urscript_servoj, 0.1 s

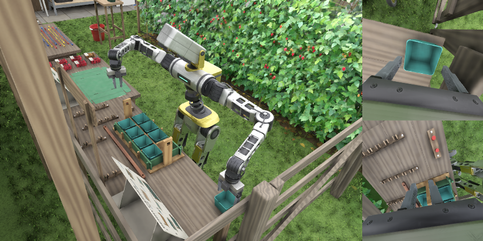R joints 133 76 -122 116 -77 95 -41, 360 -347 243, 0 0 -100, -98 20 0, 28. L joints 111 94 -122 82 90 -78 -15, 322 596 92, 1 0 -100, 6 100 0, 95. Torso joints 466. Base. Camera 993 1016 1105, -52 -60 -61, -78 63 4
servoj([2.3168, 1.3293, -2.1206, 2.0237, -1.3424, 1.6582, -0.7073]) # right
rq_move(191) # right
servoj([1.9307, 1.6471, -2.1270, 1.4357, 1.5746, -1.3642, -0.2637]) # left
rq_move(35) # left
set_torso([0.466])
set_base([0.000, 0.000, 0.0000])

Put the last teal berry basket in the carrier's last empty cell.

servoj([1.8909, 1.6365, -2.1591, 1.4392, 1.5866, -1.3036, -0.2514]) # left
